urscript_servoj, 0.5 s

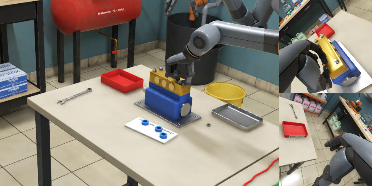R joints 9 10 -18 135 -2 -106 22, 480 -174 263, 0 0 -100, 100 0 0, 96, tips 17 -13 122, 29 106 123, 6 107 125, -18 107 121. L joints 7 72 -22 119 75 -50 -14, 503 279 142, -1 1 -100, -68 73 1, 8, tips 17 -29 108, 25 -63 109, 6 -44 74, -13 -40 66. Torso joints 738. Base. Camera 634 1745 787, 0 -90 -43, -100 -3 5
servoj([0.1656, 0.1674, -0.3059, 2.3573, -0.0264, -1.8531, 0.3817]) # right
rq_move(0) # right
set_thumb([0.017, -0.013, 0.122]) # right
set_index([0.029, 0.106, 0.123]) # right
set_middle([0.006, 0.107, 0.125]) # right
set_ring([-0.018, 0.107, 0.121]) # right
servoj([0.1142, 1.2528, -0.3878, 2.0721, 1.3120, -0.8732, -0.2477]) # left
rq_move(235) # left
set_thumb([0.017, -0.029, 0.108]) # left
set_index([0.025, -0.063, 0.109]) # left
set_middle([0.006, -0.044, 0.074]) # left
set_ring([-0.013, -0.040, 0.066]) # left
set_torso([0.738])
set_base([0.000, 0.000, 0.0000])

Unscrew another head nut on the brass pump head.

servoj([0.1644, 0.1676, -0.3073, 2.3603, -0.0274, -1.8548, 0.3820]) # right
servoj([0.4280, 1.1199, -0.4773, 1.7427, 1.7888, -1.3622, -1.2243]) # left
rq_move(249) # left
set_thumb([0.018, -0.032, 0.107]) # left
set_index([0.025, -0.057, 0.108]) # left
set_middle([0.006, -0.044, 0.075]) # left
